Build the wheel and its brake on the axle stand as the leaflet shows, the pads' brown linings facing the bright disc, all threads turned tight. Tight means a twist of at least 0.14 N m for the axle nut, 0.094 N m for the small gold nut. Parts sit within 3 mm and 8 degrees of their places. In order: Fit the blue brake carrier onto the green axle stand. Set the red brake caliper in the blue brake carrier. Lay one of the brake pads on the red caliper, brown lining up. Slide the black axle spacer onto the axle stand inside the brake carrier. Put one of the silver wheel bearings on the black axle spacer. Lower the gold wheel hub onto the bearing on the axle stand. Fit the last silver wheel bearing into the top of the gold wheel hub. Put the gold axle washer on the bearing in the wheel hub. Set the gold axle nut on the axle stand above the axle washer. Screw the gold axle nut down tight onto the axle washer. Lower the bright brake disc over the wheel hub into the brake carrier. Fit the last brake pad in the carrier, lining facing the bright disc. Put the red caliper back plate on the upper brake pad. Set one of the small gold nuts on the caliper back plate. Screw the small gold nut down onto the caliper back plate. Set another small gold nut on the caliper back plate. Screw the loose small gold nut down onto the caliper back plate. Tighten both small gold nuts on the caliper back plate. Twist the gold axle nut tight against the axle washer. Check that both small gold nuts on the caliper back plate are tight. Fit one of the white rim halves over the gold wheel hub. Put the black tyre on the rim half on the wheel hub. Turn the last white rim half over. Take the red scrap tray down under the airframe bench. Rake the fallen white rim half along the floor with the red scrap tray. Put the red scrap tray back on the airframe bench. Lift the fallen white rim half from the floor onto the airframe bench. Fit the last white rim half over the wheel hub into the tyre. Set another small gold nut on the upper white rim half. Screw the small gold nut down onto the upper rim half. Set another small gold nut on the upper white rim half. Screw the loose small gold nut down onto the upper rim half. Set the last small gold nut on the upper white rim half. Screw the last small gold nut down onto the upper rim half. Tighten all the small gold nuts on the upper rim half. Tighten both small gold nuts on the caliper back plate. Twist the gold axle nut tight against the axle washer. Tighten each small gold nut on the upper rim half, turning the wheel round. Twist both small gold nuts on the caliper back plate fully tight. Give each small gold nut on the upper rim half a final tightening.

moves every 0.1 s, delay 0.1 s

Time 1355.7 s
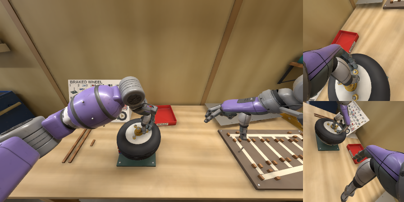C535 R568568314500600500429500571096t515488623i523606624m506606625r490540566e619558245 L496586328488597478453474415020t515471624i523437625m506436625r490460566e422554293 E500534

L499498501500474500500i501497501
L500500501500468500500
L500502500500470500500i500500499
L500503500500481500500i500501499
L500502500
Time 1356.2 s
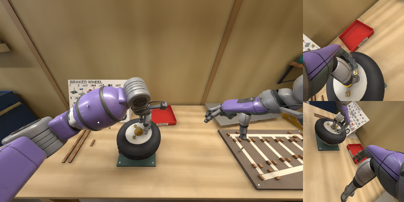C535 R568568314500600500429500571096t515488623i523606624m506606625r490540566e619558245 L496586328499597474494474404020t515471624i524436625m506436625r490460566e426555294 E500534

hold
hold
Lt500495500i500503501m500505500
hold
Lt500495500i500504500m500505500
Lt500496500i500505500m500505500
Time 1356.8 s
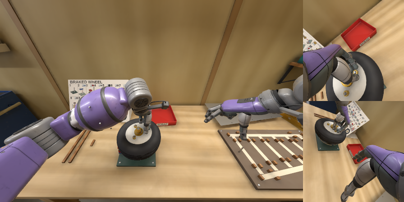C535 R568568314500600500429500571096t515488623i523606624m506606625r490540566e619558245 L496586328499597475496475403012t515467624i524440626m506440625r490460566e427556294 E500534

Lt500496500i500505500m500505500
Lt500496500i500505500m500501500
Lt500496499i499502499m500502499
Lt501491496i499503498m500505497r500500498
Lt501490496i499504498r500500497
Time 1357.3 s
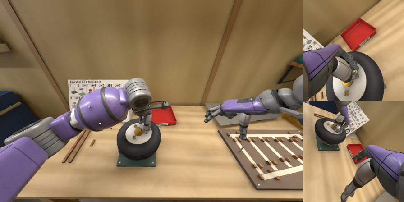C535 R568568314500600500429500571096t515488623i523606624m506606625r490540566e619558245 L496586328499597474496474403005t515463625i524444626m506443626r490460566e427556294 E500534

Lr500500497
Lt501492498r500500497
Lr500500497
Lr500500497
hold
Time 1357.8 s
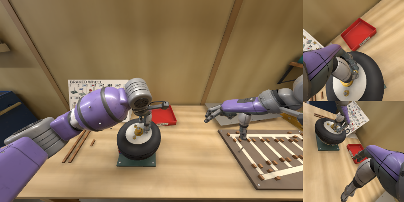C535 R568568314500600500429500571096t515488623i523606624m506606625r490540566e619558245 L496586328499597474496474403004t515463624i524444625m506443625r490460561e427556294 E500534

Lm500506497r500499497
L500500500500503500500t502487495i498506498m499508496
L500500500500508500500t502483494i498508497m499510495e495496500
L500500500500517500500r500499499
L501501500500528500500t502484494i498509497r500499499
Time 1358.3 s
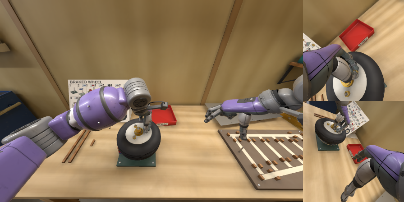C535 R568568314500600500429500571096t515488623i523606624m506606625r490540566e619558245 L496586328497597475488474404002t515461624i524444625m505444625r490459557e426555294 E500534

L501501500500535500500t502482493m500509496r500499499
L501500500500538500500r500499499
L501501500500532500500t500480491i497511495
L501501500500516500500t499478490i497514494
L500501500500505500500t499477489i497515493m500502499
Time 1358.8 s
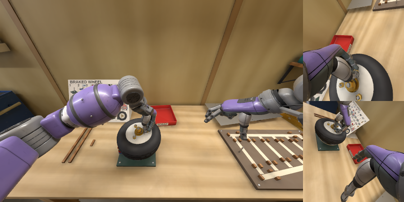C535 R568568314500600500429500571096t515488623i523606624m506606625r490540566e619558245 L496586328483597481439474425000t518460623i524443626m505451622r490457556e422554293 E500534

hold
Lt498478490
L500502501499495500500
L500502501499487500500t500481491i496510496m500505497
L500503501500485500500t499488495i497507498m500503498
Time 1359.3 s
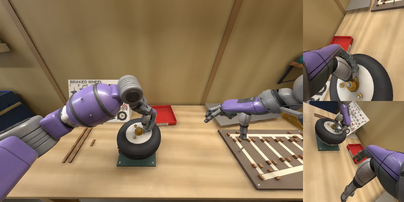C535 R568568314500600500429500571096t515488623i523606624m506606625r490540566e620558245 L496586328484597480440474424000t518457622i525445624m505450623r490457556e422553293 E500534

L500503501500490500500t499490496i497506498m500502499r500501501
Lt498496499i498505499m501500500r500501502
Lt498501500i498502499m501497501r500501503
Lt498500500r500501504
Lt499499500i499500500m500498501r500500501
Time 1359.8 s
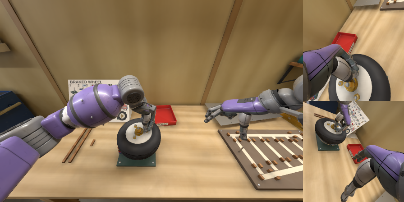C535 R568568314500600500429500571096t515488623i523606624m506606625r490540566e619558245 L496585328487597478449475418000t517459623i524446624m506451622r490458558e422554293 E500534

Lt501498500i501499501m500500501r500499498
Lt501499499i501498501m500498501
Lt501500499i501497500m500497501r500500498
Lt500501499i501496500m500496501
L499503500t500501499i501495500m500495501
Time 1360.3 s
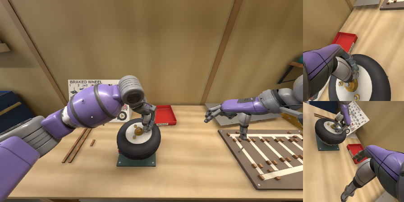C535 R568568314500600500429500571096t515488623i523606624m506606625r490540566e619558245 L496586328487597478449475418000t518460623i524445624m505451622r490458557e422554293 E500534

Lt499508501i501491501m500486503r500501503
Lt498510502i499492501m500483504r500501505
Li499496501m501481505r500502506
Lt498503501m501481506r500501505
Lm501482506r500500504
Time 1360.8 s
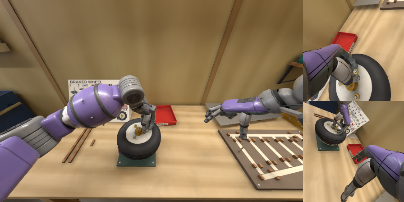C535 R568568314500600500429500571096t515488623i523606624m506606625r490540566e619558245 L496585328487597478449475418017t516470624i524435626m506443621r490460562e422554293 E500534

Lm501482507
Lm500498502
Lm500500502
Lm500501501
hold
L499498499m500501501
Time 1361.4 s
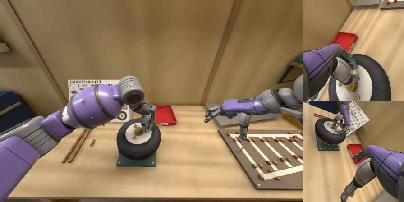C535 R568568314500600500429500571096t515488623i523606624m506606625r490540566e619558245 L496586328487597478449475417021t515470625i524436626m506433626r490459565e422554293 E500534

L499490499
L497481501500501500500m500502500
L494475503500504500500m500502499e497483503
L487479507500508500500
L480488510500513500500m500501499
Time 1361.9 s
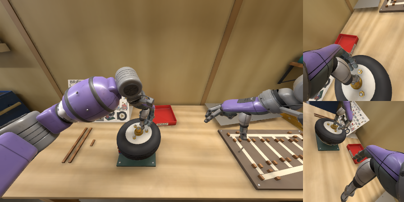C535 R568568314500600500429500571096t515488623i523606624m506606625r490540566e619558245 L494578329486597479446475419020t515470625i524436626m506435626r490459565e422551294 E500534

L476501512500515500500
L475509512500515500500
L481515510500512500500
L488518506500508500500
L495514503500504500500
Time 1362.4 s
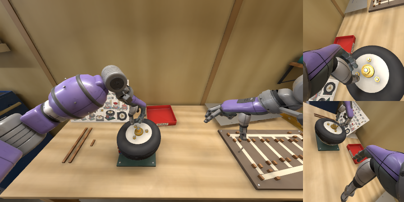C535 R568568314500600500429500571096t515488623i523606624m506606625r490540566e619558245 L483581335481597483429475435019t515470625i524436626m506436625r490459565e415550291 E500534

L498507501
hold
hold
hold
L500506500500499500500
L499511500500498500500
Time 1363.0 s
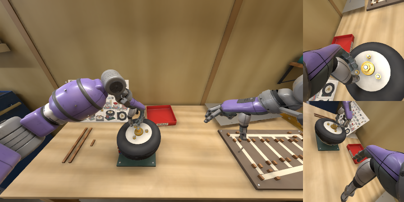C535 R568568314500600500429500571096t515488623i523606624m506606625r490540566e619558245 L482584335481597483427475436019t515470625i524436626m506436625r490459565e414551289 E500534

L499509499
L500503500500499500500
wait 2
Li500499500
hold
Lt500497500i500502500m500503500
Lt500494500i500504500m500505500
Lm500505500
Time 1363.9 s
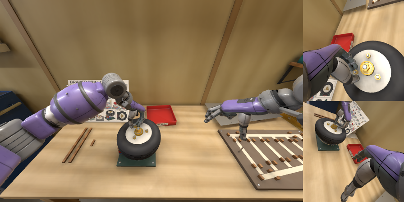C535 R568568314500600500429500571096t515488623i523606624m506606625r490540566e619558245 L482586335481597483429475435018t515470625i524438625m506437625r490459565e413553289 E500534

Lt500495500i500504501m500505500
Lt500495500i500504501m500505500
Lt500498500i499500500m500501500
Lt501494497i499501498m500502498
Lt501488496i499504498m500505497r500500497
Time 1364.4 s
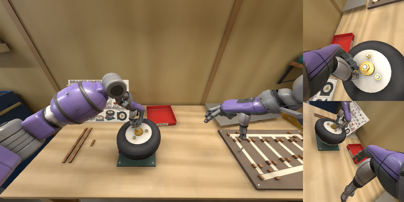C535 R568568314500600500429500571096t515488623i523606624m506606625r490540566e619558245 L482586335481597483429475434007t515464625i524443626m506443626r490459565e413553289 E500534

Lt501486495i499507498m500507497
Li499507498m500507497r500500497
Lr500500497
hold
Lr500500497
